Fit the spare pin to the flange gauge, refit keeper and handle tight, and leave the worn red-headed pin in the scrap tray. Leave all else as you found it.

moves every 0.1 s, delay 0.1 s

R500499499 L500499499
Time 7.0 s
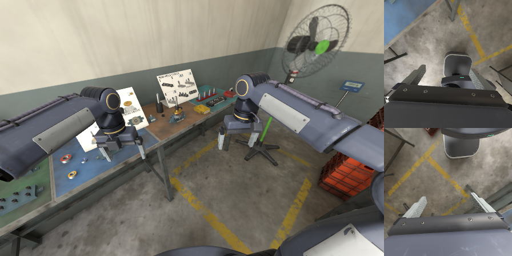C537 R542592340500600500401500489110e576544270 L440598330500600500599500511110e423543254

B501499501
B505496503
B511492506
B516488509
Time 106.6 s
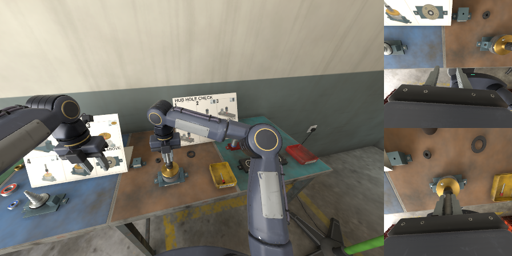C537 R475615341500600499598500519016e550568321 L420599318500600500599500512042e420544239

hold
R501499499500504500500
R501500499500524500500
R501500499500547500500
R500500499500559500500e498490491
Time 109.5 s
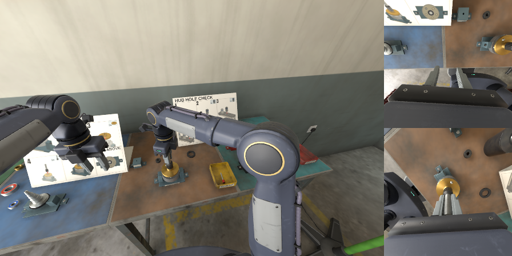C537 R475615341500600500526500596016e537548294 L420599318500600500599500512042e420544239

R501499499500506500500
hold
hold
R501499499500501500510
hold
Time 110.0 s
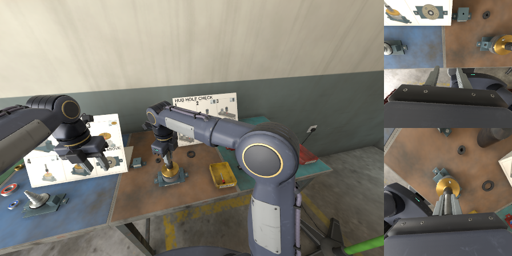C537 R475615341500600500539500592016e536548293 L420599318500600500599500512042e420544239

hold
hold
R501493499
R501480499
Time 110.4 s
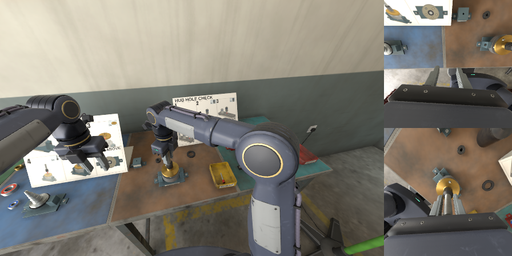C537 R475615341500600500540500592026e536548293 L420599318500600500599500512042e420544239

R501466499
R501457499
R506456498500496500509
R514462498500489500500
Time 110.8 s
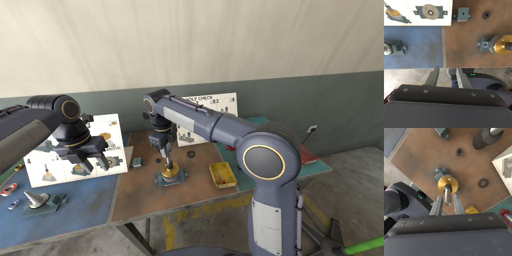C537 R475602342500600500540500592026e536547292 L420599318500600500599500512042e420544239

R527473497500484500517
R541487496500483500500
R549496495500483500508
R553498495500482500500
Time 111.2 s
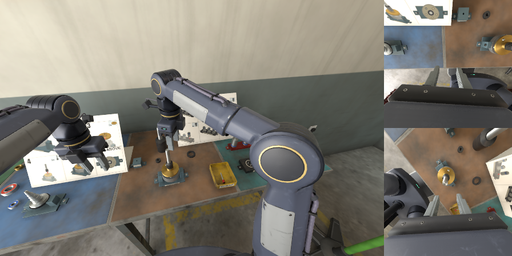C537 R486591341500600500521500598043e544545289 L420599318501600500599499512042e421544239

R551499495500482500508
R552499495500482500500
R548499495500483499500
R543499496500483499500
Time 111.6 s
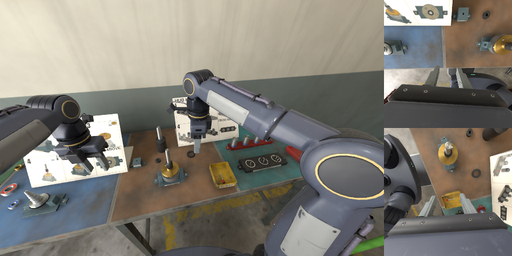C537 R505591339499600500497500600059e560542281 L420599318501600500599499512042e420544239

R535499497500483500500
R528499497500483500500
R518499497500486499500
hold
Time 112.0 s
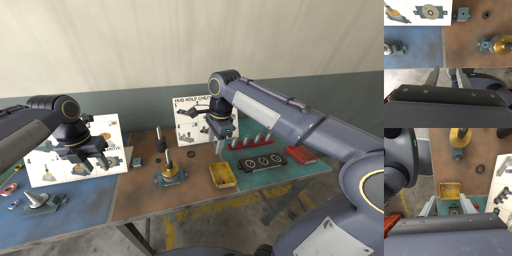C537 R523590338499600500469500595059e568542274 L420599318500600500599500512042e420544239

hold
hold
hold
hold
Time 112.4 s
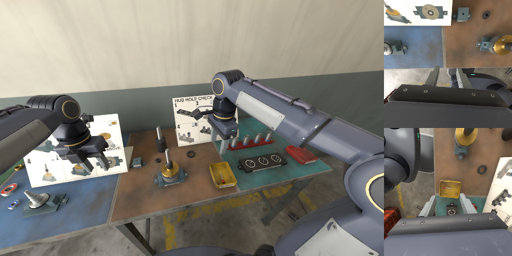C537 R525590338500600500463500593059e569542274 L420599318500600500599500512042e420544240

hold
hold
hold
hold
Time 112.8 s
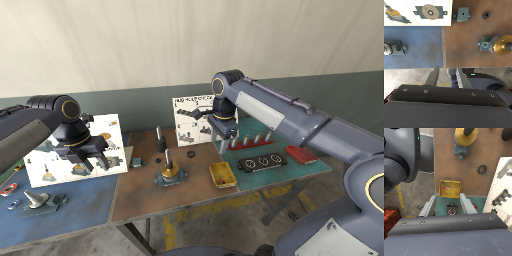C537 R525590338500600500464500593059e569542274 L420599318500600500599500512042e420544240

hold
hold
hold
hold
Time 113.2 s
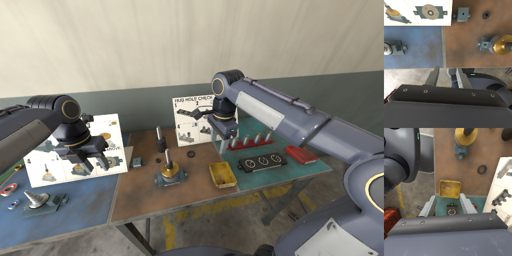C537 R525590338500600500464500593059e569542274 L420599318500600500599500512042e420544240

done
